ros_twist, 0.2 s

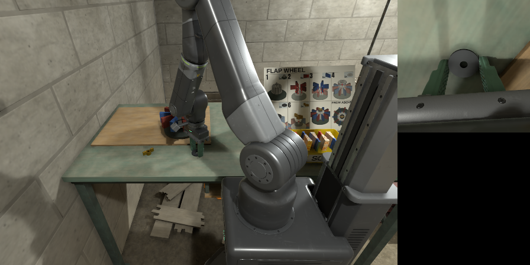R 262 -308 12, 0 0 -100, 59 -81 0, 42. Base. Camera 214 399 558, 4 -84 -54, -100 -3 -3

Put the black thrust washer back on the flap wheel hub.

twist: {linear: {x: 0.004, y: 0.000, z: 0.080}, angular: {x: 0.00, y: 0.00, z: 0.00}}
gripper: {position: 0.030}
cmd_vel: {linear: {x: 0.000, y: 0.000}, angular: {z: 0.00}}
